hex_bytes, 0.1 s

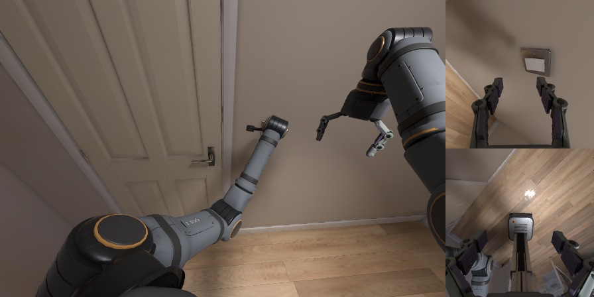R 335 238 345, 0 100 0, 76 0 -65, 106. L 220 351 610, 22 57 79, 14 -82 55, 61. Camera 1576, 0 58 82, 100 0 0

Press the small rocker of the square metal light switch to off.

8008008008008008000018147F27DE8147F47FC0D4
